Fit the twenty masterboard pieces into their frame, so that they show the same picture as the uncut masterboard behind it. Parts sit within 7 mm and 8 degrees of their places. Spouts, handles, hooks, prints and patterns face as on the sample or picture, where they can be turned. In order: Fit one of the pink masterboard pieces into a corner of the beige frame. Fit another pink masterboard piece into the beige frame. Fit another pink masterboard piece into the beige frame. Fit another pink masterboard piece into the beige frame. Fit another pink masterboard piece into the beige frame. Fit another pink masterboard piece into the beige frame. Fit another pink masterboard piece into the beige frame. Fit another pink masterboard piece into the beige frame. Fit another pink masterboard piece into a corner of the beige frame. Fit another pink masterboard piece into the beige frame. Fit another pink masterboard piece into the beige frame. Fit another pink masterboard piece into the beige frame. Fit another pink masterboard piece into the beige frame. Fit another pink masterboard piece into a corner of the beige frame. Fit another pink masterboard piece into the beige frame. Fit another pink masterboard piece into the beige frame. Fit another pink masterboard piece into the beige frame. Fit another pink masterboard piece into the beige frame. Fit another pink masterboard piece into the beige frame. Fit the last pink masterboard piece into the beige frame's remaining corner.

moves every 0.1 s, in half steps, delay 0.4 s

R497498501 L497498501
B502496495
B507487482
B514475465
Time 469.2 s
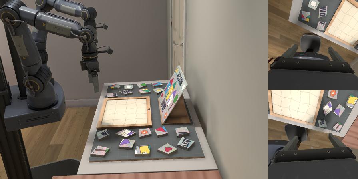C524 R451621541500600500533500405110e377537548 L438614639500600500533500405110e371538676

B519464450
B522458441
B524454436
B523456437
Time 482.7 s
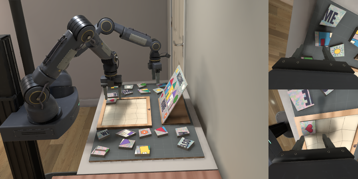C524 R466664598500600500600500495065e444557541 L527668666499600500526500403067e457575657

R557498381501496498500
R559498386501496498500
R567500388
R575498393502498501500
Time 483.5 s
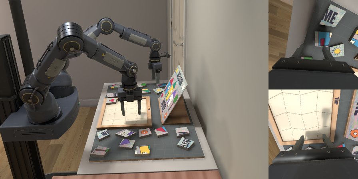C524 R492663548500600502600500500065e440559509 L527668666500600500526500403067e457575657

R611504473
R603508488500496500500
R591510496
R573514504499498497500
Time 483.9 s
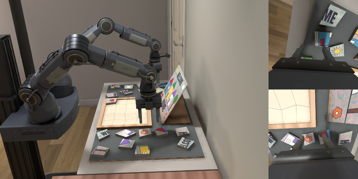C524 R514663529500600504600500503065e447570503 L527668666500600500526500403067e457575657

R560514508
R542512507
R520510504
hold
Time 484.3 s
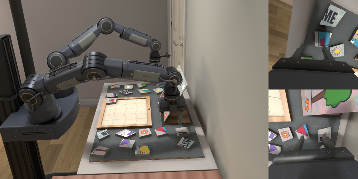C524 R537665524499600505600501506065e461589510 L527668666500600500526500403067e457575657

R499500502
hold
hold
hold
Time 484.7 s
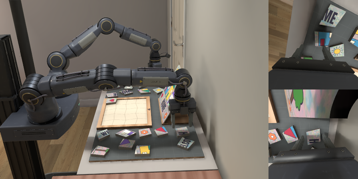C524 R547668525500600505600500506065e468604521 L527668666499600500526500403067e457575657

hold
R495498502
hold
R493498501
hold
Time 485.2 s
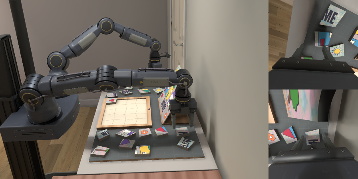C524 R547668525500600505600500506065e468604522 L527668666499600500526500403067e457575657

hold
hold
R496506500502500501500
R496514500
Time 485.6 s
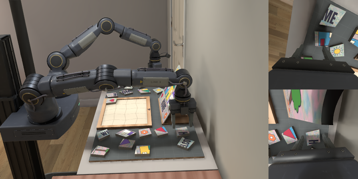C524 R546668525500600505600500506065e468603521 L527668666499600500526500403067e457575657

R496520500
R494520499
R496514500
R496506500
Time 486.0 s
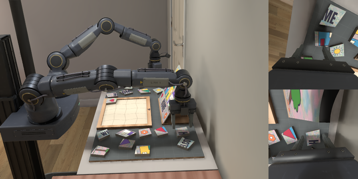C524 R546669525500600505600500506065e468604521 L527668666499600500526500403067e457575657

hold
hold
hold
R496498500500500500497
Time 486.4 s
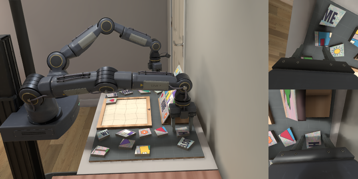C524 R546673525500600505600500506065e468605521 L527668666499600500526500403067e457575657

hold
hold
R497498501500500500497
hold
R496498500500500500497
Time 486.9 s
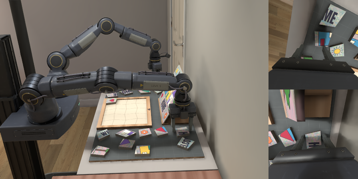C524 R546673525499600505600500506064e468605520 L527668666499600500526500403067e457575657

hold
R497498498500500500497
hold
hold
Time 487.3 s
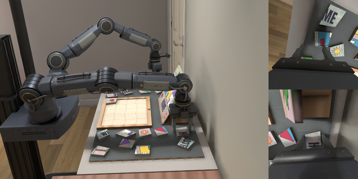C524 R546673525499600505600500506056e468606521 L527668666499600500526500403067e457575657

hold
hold
R496488500
R493478501
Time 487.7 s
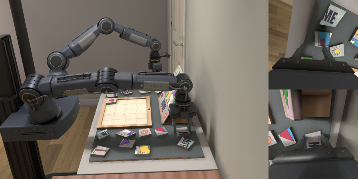C524 R546673525499600505600501506054e468607521 L527668666499600500526500403067e457575657

R485466498
R473458494
R452464492
R434474491e455420436
R424480492
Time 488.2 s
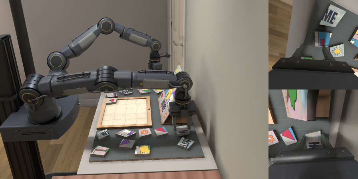C524 R546670525499600505600501506054e468605521 L527668666499600500526500403067e457575657

R406488500
R389496510
R382498524502502501500
R378498542
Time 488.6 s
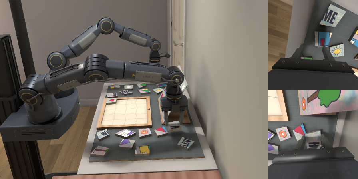C524 R535664523500600505600500506054e461589510 L527668666499600500526500403067e457575657

R389500564
R399500579499500502500
R409498594
R418498603
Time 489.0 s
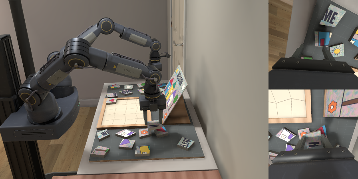C524 R511662527500600506600499505054e446570501 L527668666499600500526500403067e457575657

R429498607502502501500
R436498611e511490545
R440498613
R439500615
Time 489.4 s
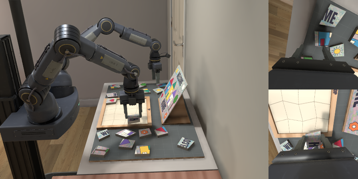C524 R490662545500600505600500505054e438559504 L527668666499600500526500403067e457575657

R439502610499502502500
R436504607
R443510587
R449512568
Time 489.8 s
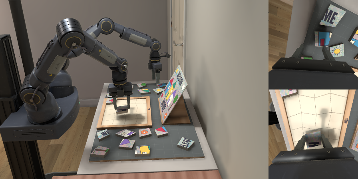C524 R478662566500600506600500504054e439555515 L527668666499600500526500403067e457575657

R468510542
R482508520
R493504505
hold
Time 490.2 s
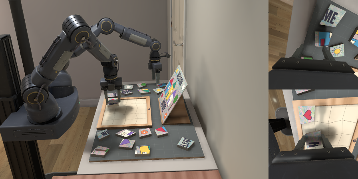C524 R464664591500600505600500503054e442555531 L527668666499600500526500403067e457575657

R498498499
hold
hold
hold
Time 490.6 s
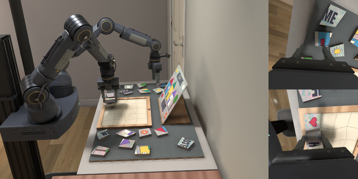C524 R461666595499600505600500503054e443555536 L527668666499600500526500403067e457575657

hold
R501500498
hold
R499498497
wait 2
R498504503501502498500
R499510506
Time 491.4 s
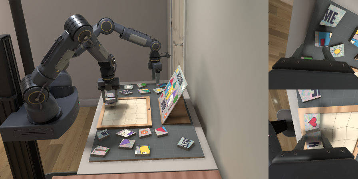C524 R461666595499600505600501503054e443555536 L527668666499600500526500403067e457575657

R498514503500502500500
R498516499
R497516501
R497512501
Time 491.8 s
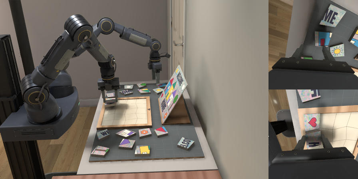C524 R461666596500600506600500502054e443555536 L527668666499600500526500403067e457575657

R496508500
R493504501500500500508
hold
hold
